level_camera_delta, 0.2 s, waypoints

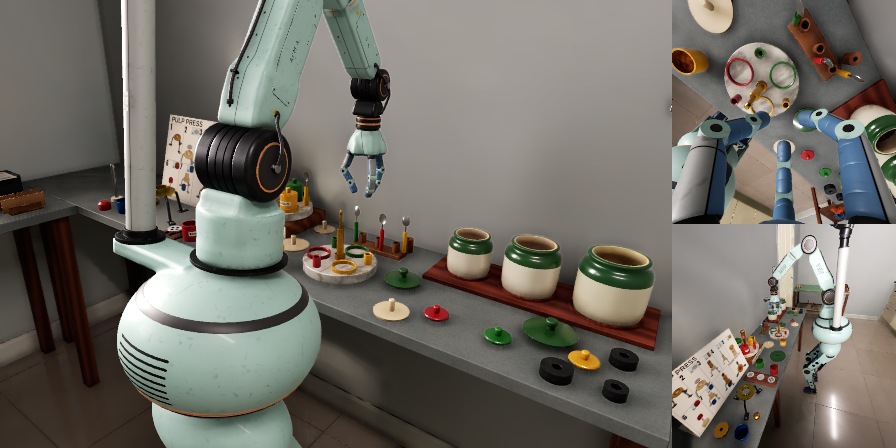R 80 347 1151, 0 100 -1, 96 0 -28, 38, tips 0 -27 146, 23 13 146, -23 13 146. Base. Camera 1322, 1 36 93, 100 -2 0

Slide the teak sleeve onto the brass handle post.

R557518525497467499501t500499500i500500500m500500500 B500500500
